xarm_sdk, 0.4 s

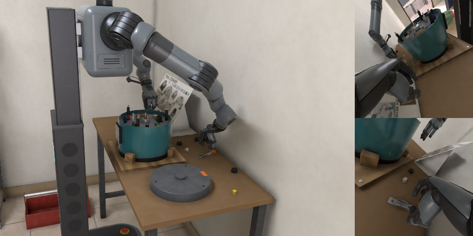R 513 -41 43, 0 0 -100, -14 99 0, 13, tips 17 25 107, 26 67 109, 6 44 75, -13 41 67. L 331 330 133, 0 0 -100, -17 99 0, 22, tips 17 -28 123, 25 -66 124, 6 -66 124, -13 -41 67. Base. Camera -178 -1300 682, 37 87 -33, 93 -37 5
right.set_servo_cartesian([513.3, -40.6, 43.3, 179.9, 0.3, -172.0])
right.set_gripper_position(118)
right.move_thumb(17.2, 25.5, 107.2)
right.move_index(25.8, 66.9, 109.0)
right.move_middle(5.6, 43.8, 75.1)
right.move_ring(-13.1, 40.7, 67.0)
left.set_servo_cartesian([331.0, 330.4, 133.2, 179.9, 0.0, -170.4])
left.set_gripper_position(196)
left.move_thumb(16.8, -27.5, 123.0)
left.move_index(25.3, -66.2, 124.4)
left.move_middle(5.6, -66.1, 124.1)
left.move_ring(-13.1, -40.5, 66.6)
base.move(0.0, 0.0, 0.0)

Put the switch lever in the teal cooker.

right.set_servo_cartesian([505.3, -40.9, 11.5, 180.1, 0.3, -172.2])
right.set_gripper_position(119)
right.move_thumb(17.1, 25.4, 107.2)
right.move_index(25.7, 66.8, 109.1)
right.move_middle(5.6, 43.8, 74.4)
right.move_ring(-13.2, 40.3, 66.4)
left.set_servo_cartesian([331.0, 330.2, 133.0, 179.9, 0.0, -170.4])
left.set_gripper_position(198)
left.move_thumb(16.9, -27.9, 123.1)
left.move_index(25.2, -66.4, 124.0)
left.move_middle(5.6, -66.2, 124.1)
left.move_ring(-13.2, -40.5, 66.7)
base.move(-0.1, 0.0, 0.0)
